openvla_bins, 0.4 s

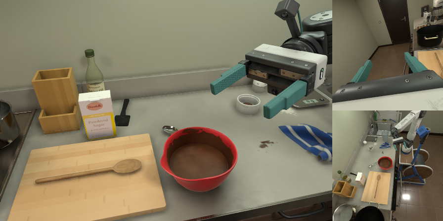R 114 -22 366, -79 50 -35, -56 -36 75, 92. Camera 578, -1 -82 -57

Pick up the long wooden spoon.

72 145 169 128 146 96 185
